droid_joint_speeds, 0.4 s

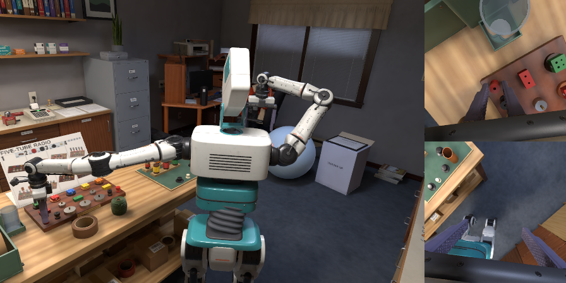R joints 148 36 -108 103 -42 98 -117, 341 -150 407, 0 0 -100, 0 -100 0, 128. L joints 98 124 -105 43 -88 81 -139, -76 805 57, 0 0 -100, 85 52 0, 32. Torso joints 383. Base. Camera -1086 44 884, 93 3 -37, 5 -100 5

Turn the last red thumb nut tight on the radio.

[0.01, -0.01, 0.00, -0.02, 0.01, 0.02, -0.01, 0.00, -0.07, -0.02, -0.02, -0.01, 0.09, -0.02, 2.06, 0.75, -0.006, 0.000, 0.000, 0.000]
